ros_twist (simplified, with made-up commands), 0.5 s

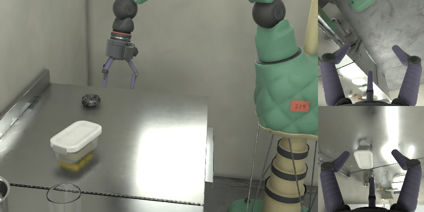R 377 -676 1003, 24 -10 -96, -16 98 -14, 102. L 493 -47 1142, 0 0 -100, 0 100 0, 102. Camera 1678 -404 1557, -90 -9 -42, -12 99 4

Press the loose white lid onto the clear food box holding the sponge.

right_twist: {linear: {x: -0.011, y: 0.017, z: 0.021}, angular: {x: 0.00, y: 0.00, z: 0.00}}
right_gripper: {position: 0.102}
left_twist: {linear: {x: 0.000, y: -0.001, z: 0.000}, angular: {x: 0.00, y: 0.00, z: 0.00}}
left_gripper: {position: 0.102}
